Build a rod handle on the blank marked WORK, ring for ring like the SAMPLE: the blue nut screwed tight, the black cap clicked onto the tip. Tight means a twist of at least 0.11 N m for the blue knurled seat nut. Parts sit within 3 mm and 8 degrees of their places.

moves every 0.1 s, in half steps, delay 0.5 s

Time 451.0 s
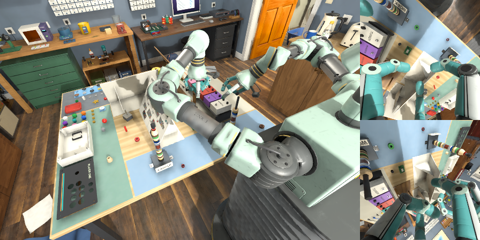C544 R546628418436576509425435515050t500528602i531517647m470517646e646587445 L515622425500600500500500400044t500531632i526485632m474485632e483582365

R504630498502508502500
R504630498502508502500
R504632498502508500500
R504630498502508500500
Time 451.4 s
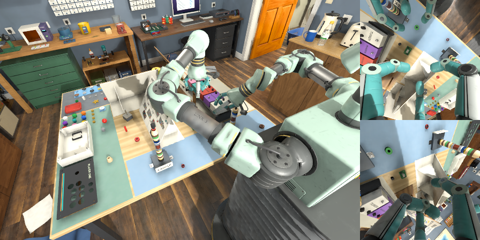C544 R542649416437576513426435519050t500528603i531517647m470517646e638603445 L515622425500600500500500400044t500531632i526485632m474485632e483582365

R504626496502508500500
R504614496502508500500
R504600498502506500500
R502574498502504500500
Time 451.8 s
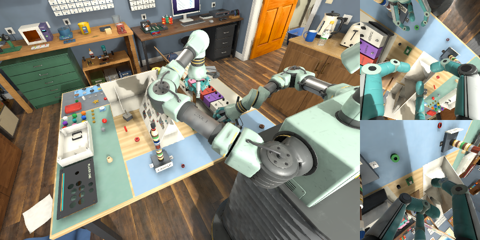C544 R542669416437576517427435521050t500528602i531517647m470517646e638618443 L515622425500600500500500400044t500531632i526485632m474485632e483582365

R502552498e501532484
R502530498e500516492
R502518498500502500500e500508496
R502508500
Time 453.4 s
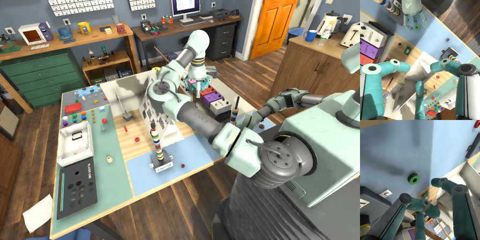C544 R542701416439576522428435525050t500528603i531517647m470517646e640645433 L515622425500600500500500400044t500531632i526485632m474485632e483582365

R502536498
R504550498
R504550498500500502500
R502540498
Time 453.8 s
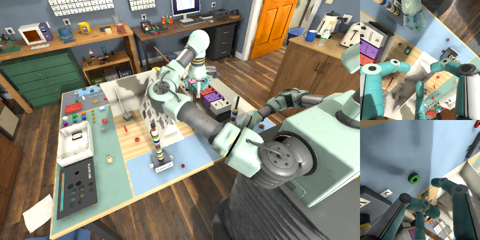C544 R543701416439576522428435525050t500528602i531517647m470517646e641645434 L515622425500600500500500400044t500531632i526485632m474485632e483582365

R502528498
R502514498
hold
hold
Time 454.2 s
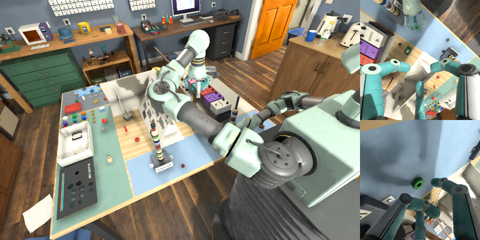C544 R543707416438576522429435525050t500528603i531517647m470517646e642648432 L515622425500600500500500400044t500531632i526485632m474485632e483582365

hold
Ri493497500m505497501
Ri496498501m504498501
Ri495498501m504498501
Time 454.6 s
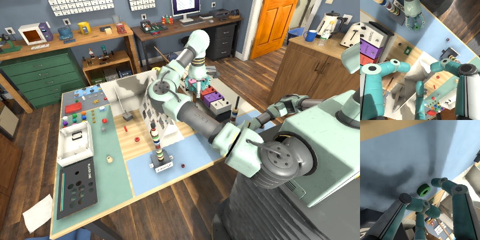C544 R543712416438575522429434525050t500528602i531517647m470517646e642651429 L515622425500600500500500400044t500531632i526485632m474485632e483582365

Ri495497500m505497501
Ri494497499m505497500
Ri494496499m506497499
Ri494497499m506496499
Ri494497499m506497499
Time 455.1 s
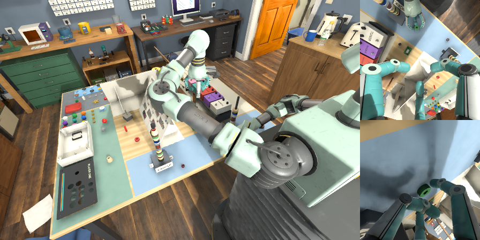C544 R543712416438575522429434525045t500528602i527515648m473516647e642652429 L515622425500600500500500400044t500531632i526485632m474485632e483582365

Ri493497499m506497499
Ri493498499
Ri491498498
Ri490498496
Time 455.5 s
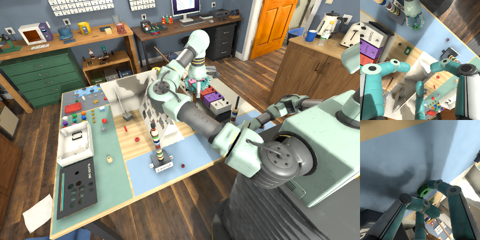C544 R543712416438575522429434525037t500528603i522512648m477513648e642652429 L515622425500600500500500400044t500531632i526485632m474485632e483582365

Ri489498496 L502498500
R502496500
R502480500e495484510
R502458500e495472518
R506430496500498500500e498458526
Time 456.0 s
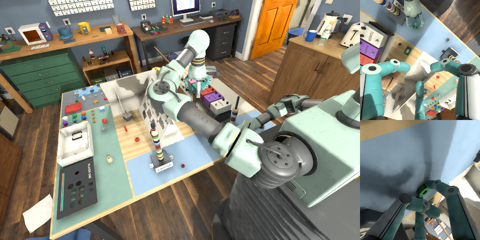C544 R543712416438575522429434525036t500528602i521511648m478511648e642652429 L515622425500600500500500400044t500531632i526485632m474485632e483582365

R511410491500496500500e502448530
R517392487500492500500e504436536
R521380485500490500500e506424540
R525372484500488500500e507412542
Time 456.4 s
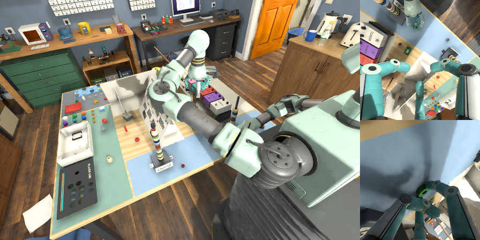C544 R543712416438575522429434525035t500528603i519511648m476511649e642651430 L515622425500600500500500400044t500531632i526485632m474485632e484582365

R525366482500488500500
R527364482500488500500
R527364480500488500500
R527366480500486500500
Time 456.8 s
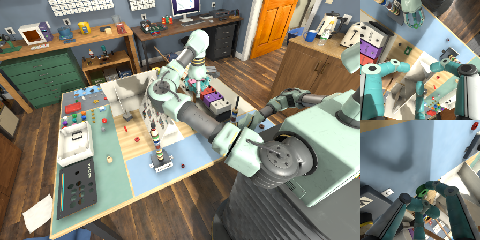C544 R544695415437575520429434523035t500528603i519511648m476510649e643640436 L515622425500600500500500400044t500531632i526485632m474485632e484582365

R527366482500486500500
R529366486500486500500
R534368492500486498500
R543376509500486498500
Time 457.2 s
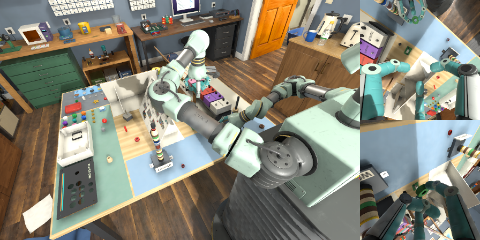C544 R548676413436575516427434519035t500528602i519511648m476510649e644628441 L515622425500600500500500400044t500531632i526485632m474485632e484582365

R554386531500484500500
R566410558500484500500
R573434578500484500500
R569462586500486500500
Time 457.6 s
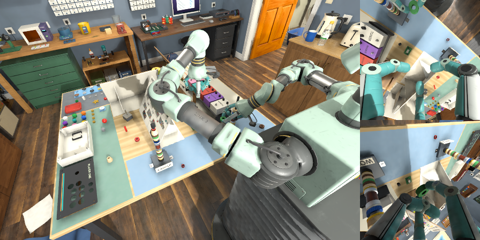C544 R553650410434575511426434512035t500528603i519511648m476510649e648603446 L515622425500600500500500400044t500531632i526485632m474485632e484582365

R561480580500488502500
R544494563
R531500544500494500500
R518504525 L500498496
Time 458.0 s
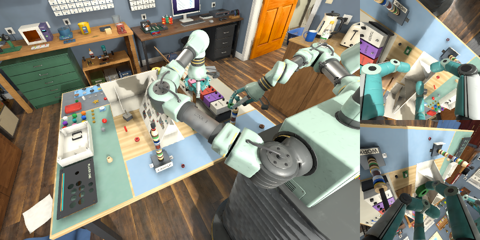C544 R563632416434575505425434505035t500528602i519511648m476510649e666590445 L515622425500600500500500400044t500531632i526485632m474485632e484582365

R511506513
R504506506
R502504502
R502504500
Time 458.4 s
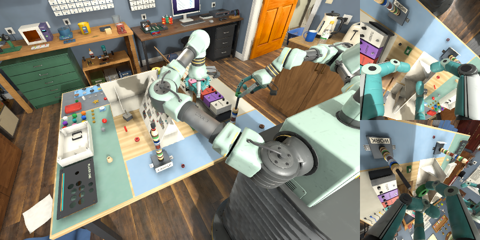C544 R572629429434575501425434500035t500528603i519511648m476510649e681593441 L516622425500600500500500400044t500531632i526485632m474485632e484582365

R502504498
R500504498
R500504496
R500504496
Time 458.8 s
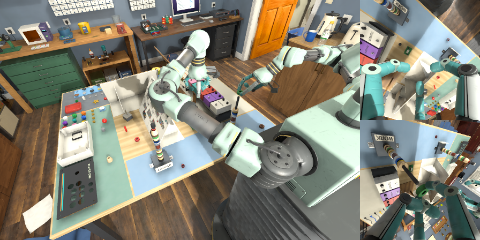C544 R574630432434575500425434500035t500528602i519511648m476510649e682594441 L516622425500600500500500400044t500531632i526485632m474485632e484582365

R500504496
hold
hold
hold
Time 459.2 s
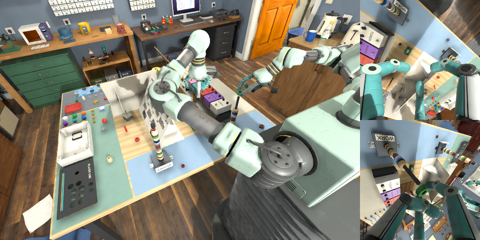C544 R574631432434575500425434500035t500528603i519511648m476510649e683595441 L516622425500600500500500400044t500531632i526485632m474485632e484582365

hold
hold
hold
R500498496
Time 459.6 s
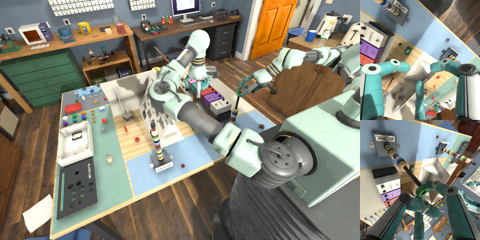C544 R574632432434575500425434500035t500528603i519511648m476510649e682595441 L516622425500600500500500400044t500531632i526485632m474485632e484582365

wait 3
R496506496
R492514495
R494520494
R496524496
R500532496
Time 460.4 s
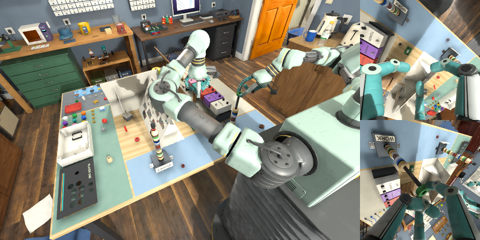C544 R574632432434575500425434500035t500528603i519511648m476510649e682595441 L516622425500600500500500400044t500531632i526485632m474485632e484582365

R500542496
R502558498
R500570498
R500570498
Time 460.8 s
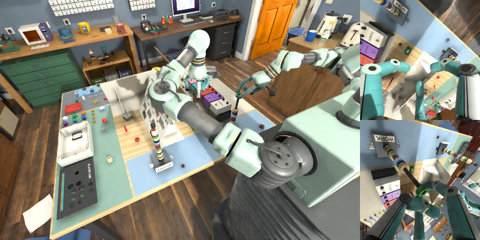C544 R573636432434575500425434500035t500528602i519511647m476510649e681597441 L515622425500600500500500400044t500531632i526485632m474485632e484582365

R500562498
R500546498
R500534498
R500518498
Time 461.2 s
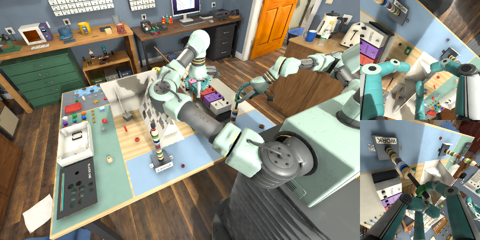C544 R573645432434575500425434500035t500528603i519510647m476510649e682604441 L516622425500600500500500400044t500531632i526485632m474485632e484582365

hold
hold
hold
Ri504502499m495503500
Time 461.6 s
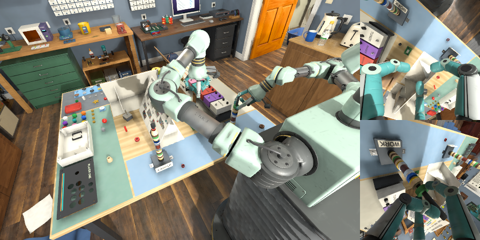C544 R573654432434575500425434500035t500528603i519510647m476510649e682610441 L516622425500600500500500400044t500531632i526485632m474485632e484582365

hold
Ri504502499m496502499
Ri505503500m495503500
R500498496i506504501m497503500
